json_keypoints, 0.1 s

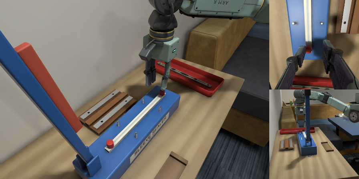R 686 65 123, 0 0 -100, 98 18 0, 36. Base. Camera 394 417 461, 58 -51 -63, -67 -74 -2
{"arm": {"points": [685.7, 64.6, 243.0, 658.5, 60.3, 122.9, 713.8, 70.1, 123.1]}, "base": [0.0, 0.0, 0.000]}

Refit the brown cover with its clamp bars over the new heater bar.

{"arm": {"points": [715.2, 101.9, 244.6, 669.3, 94.2, 124.5, 761.5, 110.7, 124.7]}}
